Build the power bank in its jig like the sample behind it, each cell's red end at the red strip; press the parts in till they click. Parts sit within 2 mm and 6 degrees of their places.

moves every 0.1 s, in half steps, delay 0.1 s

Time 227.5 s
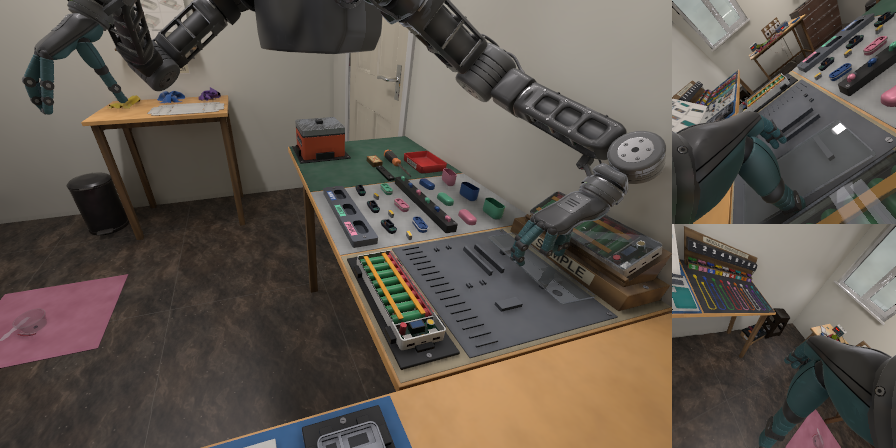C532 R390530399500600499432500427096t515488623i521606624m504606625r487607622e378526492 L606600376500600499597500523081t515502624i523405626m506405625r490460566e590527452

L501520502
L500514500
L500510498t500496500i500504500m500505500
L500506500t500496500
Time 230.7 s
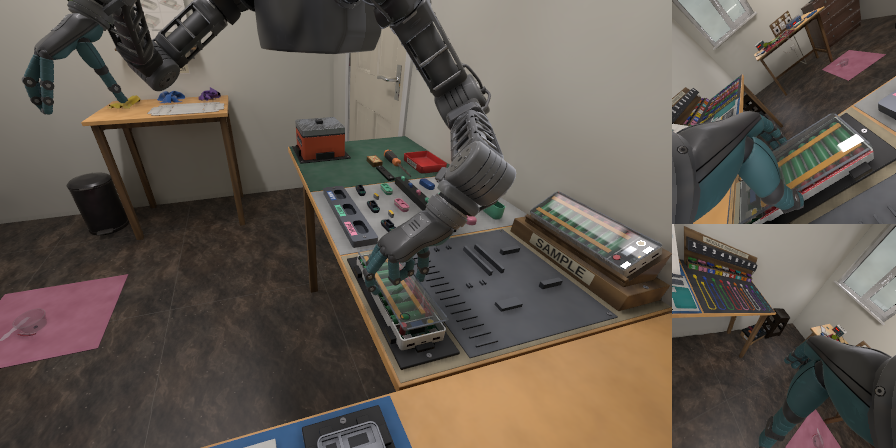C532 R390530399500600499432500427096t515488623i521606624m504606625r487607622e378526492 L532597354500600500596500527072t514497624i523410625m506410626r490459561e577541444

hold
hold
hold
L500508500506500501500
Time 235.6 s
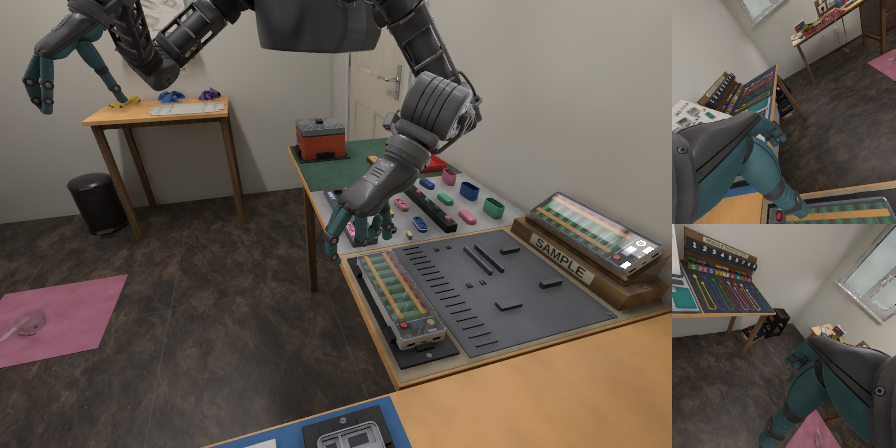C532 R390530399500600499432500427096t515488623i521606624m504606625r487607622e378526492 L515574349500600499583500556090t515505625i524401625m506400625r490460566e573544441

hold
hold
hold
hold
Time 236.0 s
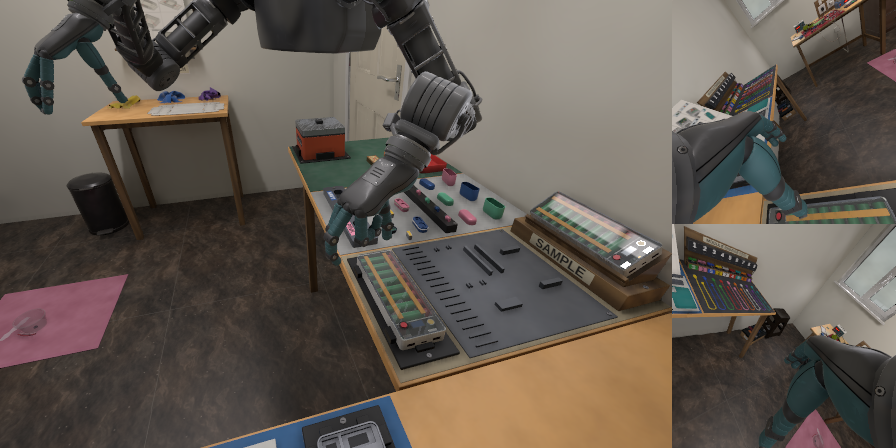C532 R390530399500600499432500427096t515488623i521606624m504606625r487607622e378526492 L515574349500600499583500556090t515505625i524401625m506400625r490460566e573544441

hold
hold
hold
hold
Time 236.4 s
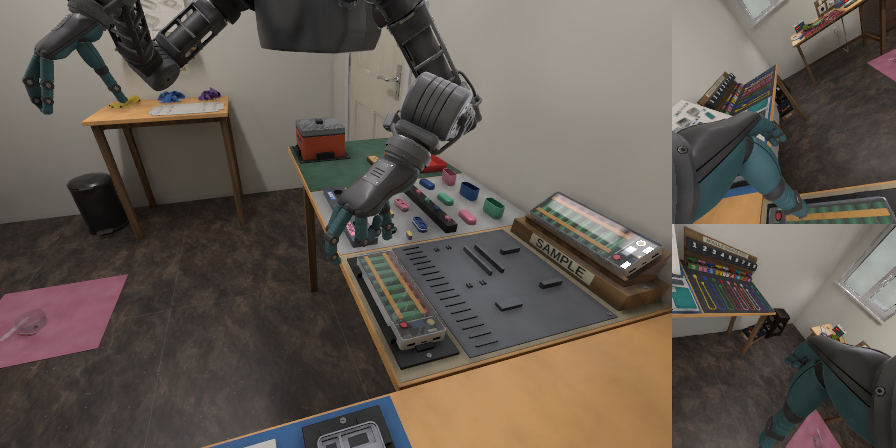C532 R390530399500600499432500427096t515488623i521606624m504606625r487607622e378526492 L515574349500600499583500556090t515505625i524401625m506400625r490460566e573544441

done
